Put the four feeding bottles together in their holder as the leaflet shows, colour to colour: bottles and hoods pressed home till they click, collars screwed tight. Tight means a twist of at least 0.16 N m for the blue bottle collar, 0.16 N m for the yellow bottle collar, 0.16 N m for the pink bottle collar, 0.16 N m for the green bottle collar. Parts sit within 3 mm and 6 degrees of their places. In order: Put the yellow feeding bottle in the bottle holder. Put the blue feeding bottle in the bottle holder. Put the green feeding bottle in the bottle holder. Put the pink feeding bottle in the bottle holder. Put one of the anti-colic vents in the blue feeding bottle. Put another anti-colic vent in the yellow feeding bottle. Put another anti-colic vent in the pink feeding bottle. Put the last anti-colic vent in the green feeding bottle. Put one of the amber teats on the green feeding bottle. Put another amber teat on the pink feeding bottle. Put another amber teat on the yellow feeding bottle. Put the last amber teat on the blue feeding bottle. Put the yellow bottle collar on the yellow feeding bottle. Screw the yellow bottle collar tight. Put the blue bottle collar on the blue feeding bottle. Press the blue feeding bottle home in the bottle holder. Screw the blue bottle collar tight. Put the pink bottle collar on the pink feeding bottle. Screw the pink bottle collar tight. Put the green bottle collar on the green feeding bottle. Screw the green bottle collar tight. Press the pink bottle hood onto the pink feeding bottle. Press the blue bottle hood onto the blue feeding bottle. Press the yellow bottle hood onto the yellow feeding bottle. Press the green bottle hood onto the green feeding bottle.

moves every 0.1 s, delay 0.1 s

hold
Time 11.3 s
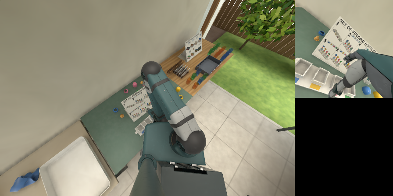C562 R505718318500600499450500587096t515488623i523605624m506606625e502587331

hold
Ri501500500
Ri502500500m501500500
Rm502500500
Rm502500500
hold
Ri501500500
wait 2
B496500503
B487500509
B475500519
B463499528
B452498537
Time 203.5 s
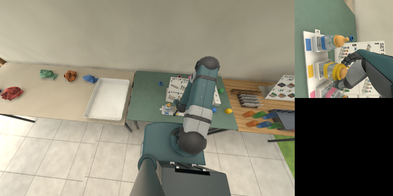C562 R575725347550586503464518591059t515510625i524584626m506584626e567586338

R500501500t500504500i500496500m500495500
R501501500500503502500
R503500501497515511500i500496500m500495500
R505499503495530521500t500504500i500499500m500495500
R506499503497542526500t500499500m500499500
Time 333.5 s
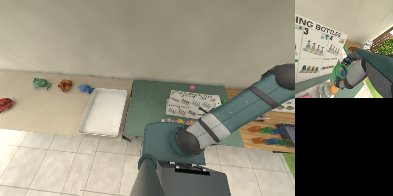C562 R622700313499600500586500550051t514514624i524580625m507580625e600559295

R505541480500505499500
R502530491
R500516496
R500506498
R500501499500500500500
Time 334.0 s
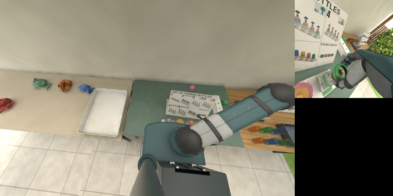C562 R625718304500600500591500542051t515514624i524580625m507580625e613578294

hold
R500501500
R500506500501501500500
R499511500501503501500
R499512500501502501500
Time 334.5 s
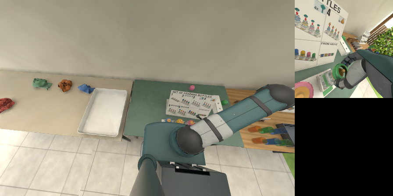C562 R625720304500600501591500541051t515514624i524580625m507580625e614580294

R500510500
R500508500
R500506500
R500503500
hold
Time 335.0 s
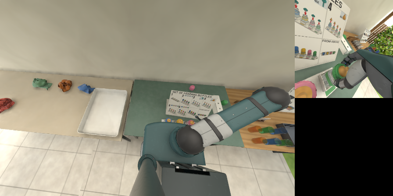C562 R625724304499600502592500540051t515514624i524580625m507580625e616585295

hold
R501500499505510505500
R502500497511522510500
R502501495519534511500t501504500
R500501494524541510500i500499500
R499501494525540508500m499498500
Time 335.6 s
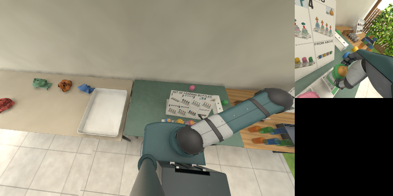C562 R625724303491598518599507513051t514514624i524580625m507580625e617585293

R498502495522533505500t501503500
R498502497514520502500t500501500m500499500
R499502498t500498500i500501500m501500500
Rt500496500i500503500m500503500
R500501500500500501500i500504500m500503500
